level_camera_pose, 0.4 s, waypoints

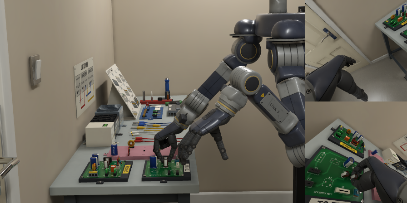R 29 504 1757, 0 100 2, -96 -1 28, 7, tips 15 34 123, 24 55 125, 7 56 125, -10 43 56, -22 42 51. L 126 383 1335, 0 100 0, 99 0 13, 96, tips 15 12 123, 21 -106 124, 4 -106 125, -13 -107 122, -28 -104 102. Base. Camera 1339, -1 17 99, 100 3 0
R507626689500600502404499528007t500500500i500500500m500500500r500500500l500500500 L531596584500600500599500513096t500500500i500500500m500500500r500500500l500500500 B500500500

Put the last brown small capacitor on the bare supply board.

R507628690501600503404500528000t503522492i498490496m499489495
